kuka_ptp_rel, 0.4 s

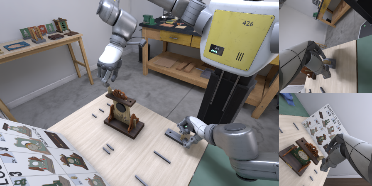R joints 105 72 -104 110 -110 40 -140, 625 -200 224, 18 -14 -97, 85 52 8, 15, tips 16 29 122, 18 73 124, 7 47 80, -11 44 71. L joints 63 62 -96 110 -42 23 57, 472 73 30, 33 -38 -86, 57 81 -13, 15, tips 16 -29 122, 18 -73 123, 6 -47 80, -11 -43 71. Torso joints 746. Base. Camera 817 249 539, -47 -63 -61, -79 62 -2

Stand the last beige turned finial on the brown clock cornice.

R: GRIP(15.3)
L: PTP_REL {A1 -0.13, A2 -0.29, A3 -0.03, A4 -0.25, A5 -0.01, A6 -0.10, A7 -0.09}
L: GRIP(9.8)
L: SET_thumb({thumb_x 0.4, thumb_y -4.4, thumb_z -0.1})
L: SET_index({index_x 0.0, index_y 3.8, index_z 0.1})
